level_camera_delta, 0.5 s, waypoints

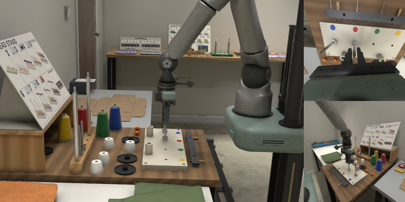R 63 451 1363, 0 100 0, 16 0 -99, 15. Camera 1353, 1 27 96, 100 -2 0

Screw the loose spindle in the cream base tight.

R500500500500414500500
